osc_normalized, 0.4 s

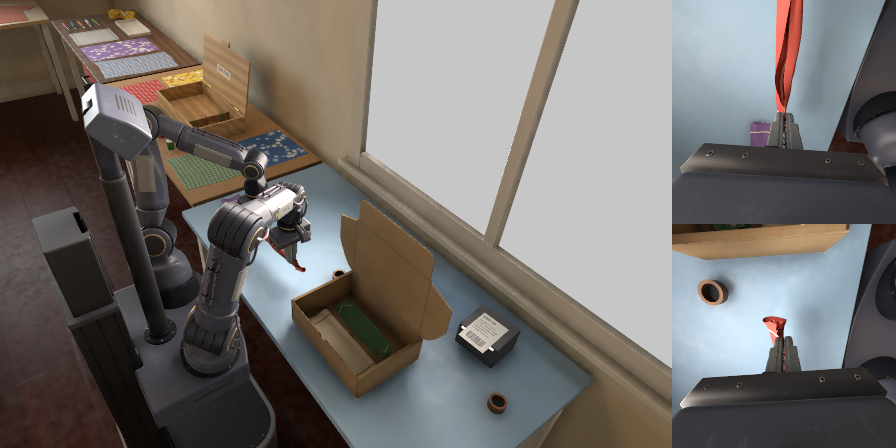R 360 -80 103, 0 0 -100, -100 -4 0, 2. L 352 100 103, 0 0 -100, -100 -4 0, 2. Base. Camera -150 -978 1070, 46 62 -63, 82 -57 3

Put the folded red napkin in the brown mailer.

[0.072, -0.011, 0.292, 0.002, 0.000, -0.025, 0.95, 0.089, -0.015, 0.292, 0.003, -0.001, -0.035, 0.95, 0.000, 0.000, 0.000]
